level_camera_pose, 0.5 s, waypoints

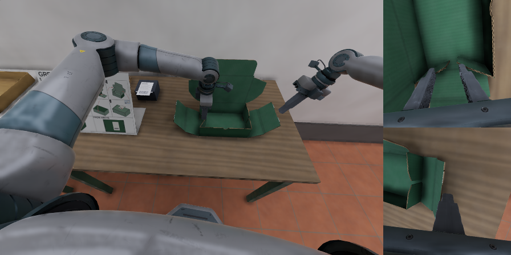R 431 512 467, -35 94 2, 94 35 -6, 0. L 63 553 490, 1 99 14, -6 14 -99, 50. Base. Head 9 54. Camera 638, 0 81 58, 100 0 0
R608628367465594502594535494000 L516638373501599514494514401050 B500500500 E500500

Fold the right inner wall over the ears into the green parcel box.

R599633367464593501593536495000 L516639372501599514494514401050
